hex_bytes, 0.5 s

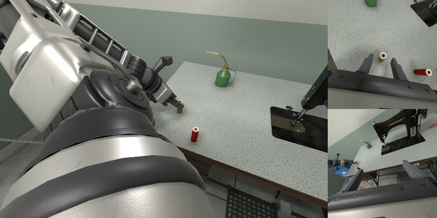R 358 182 -39, 15 38 91, 93 24 -26, 110. L 46 358 456, 62 74 27, 40 0 -92, 50. Camera 420, 0 66 76, 100 0 0

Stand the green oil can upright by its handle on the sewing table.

800800800800800800000BBD790A5EA0787360A8C4
